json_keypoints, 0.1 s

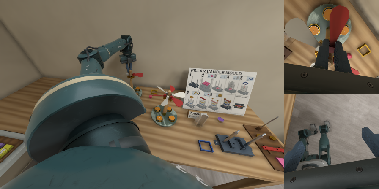R 411 -301 1296, 0 0 -100, 0 -100 0, 110. L 319 726 1016, 2 2 -100, 100 -9 2, 12. Base. Head 61 41. Camera 70 74 1361, 37 66 -65, 87 -49 0
{"right": {"points": [410.5, -301.4, 1416.0, 410.6, -236.4, 1296.0, 410.5, -366.4, 1296.0]}, "left": {"points": [317.1, 723.2, 1136.0, 335.0, 724.5, 1016.3, 303.6, 727.2, 1015.8]}, "base": [0.0, 0.0, 0.000], "head": [1.061, 0.711]}

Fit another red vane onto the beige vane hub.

{"right": {"points": [410.7, -301.3, 1415.9, 410.8, -236.3, 1295.9, 410.7, -366.3, 1295.9]}, "left": {"points": [316.1, 723.8, 1128.0, 332.8, 724.7, 1008.4, 305.5, 727.1, 1007.7]}, "base": [0.0, -0.1, 0.000]}
